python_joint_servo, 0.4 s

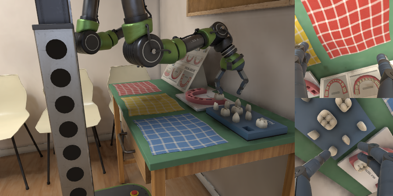R joints -18 4 98 -33 -79 -123, 523 -135 882, 0 0 -100, -78 62 0, 52, tips 0 -35 145, 12 34 146, -12 34 146. L joints 31 -24 133 -22 -75 -147, 299 399 940, 0 0 -100, 42 91 0, 126, tips 0 75 145, 12 -74 147, -12 -74 147. Torso joints 703. Base. Camera -52 -913 1147, 26 92 -30, 96 -28 -4
right.servo_j([-0.321, 0.072, 1.702, -0.576, -1.378, -2.155])
right.gripper.move(0.052)
right.move_thumb(0.000, -0.035, 0.145)
right.move_index(0.012, 0.034, 0.146)
right.move_middle(-0.012, 0.034, 0.146)
left.servo_j([0.543, -0.413, 2.319, -0.380, -1.316, -2.566])
left.gripper.move(0.126)
left.move_thumb(0.000, 0.075, 0.145)
left.move_index(0.012, -0.074, 0.147)
left.move_middle(-0.012, -0.074, 0.147)
torso.move(0.703)
base.move(0.000, 0.000, 0.000)

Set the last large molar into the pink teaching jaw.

right.servo_j([-0.298, 0.093, 1.671, -0.646, -1.500, -1.962])
right.gripper.move(0.051)
right.move_index(0.012, 0.033, 0.146)
right.move_middle(-0.012, 0.034, 0.147)
